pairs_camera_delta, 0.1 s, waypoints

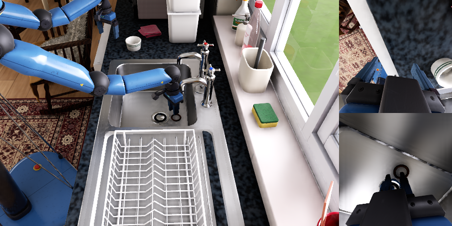R 21 -15 1381, 5 68 74, 58 58 -57, 26. L -334 -438 1561, -1 70 71, 88 34 -33, 94. Camera 1006, 1 -71 -71

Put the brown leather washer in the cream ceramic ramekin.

R: position x=+0 y=+15 z=+14 rotation rx=-0.1 ry=+0.4 rz=+0.1 | L: position x=+0 y=+0 z=+0 rotation rx=+0.1 ry=+0.2 rz=+0.1
